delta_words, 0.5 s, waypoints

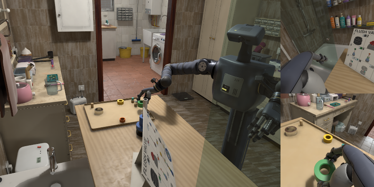R 38 657 1339, -36 88 -32, -66 0 75, 49, tips 15 14 124, 24 78 125, 6 78 125, -10 41 58, -21 40 53. L 427 436 678, -48 88 -3, 37 23 90, 96, tips 15 13 123, 24 -105 124, 6 -106 125, -10 -40 66, -21 -39 59. Base. Camera 727, 2 40 92, 100 -4 0

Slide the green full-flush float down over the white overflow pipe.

R right 2 up 104 near 58 ccw 15 close 15t502521496i499489498m500490498r500501498l500501498 L right 0t500500500i500500500r500500499l500500500 B500500500
